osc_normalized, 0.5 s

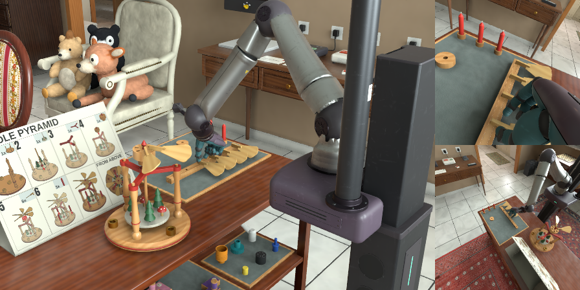R 599 -63 55, 33 2 -94, 5 -100 0, 8, tips 15 30 124, 15 63 125, 6 44 74, -10 40 66, -22 39 59. Base. Camera -508 1060 790, 62 -67 -40, -73 -68 1

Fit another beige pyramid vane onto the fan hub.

[0.013, 0.000, -0.045, 0.000, 0.000, 0.000, 0.86, 0.000, 0.016, 0.002, 0.001, -0.008, 0.000, 0.000, 0.000, 0.000, 0.000, 0.000, 0.000, 0.000, 0.000, 0.000, 0.000, 0.000, 0.000]
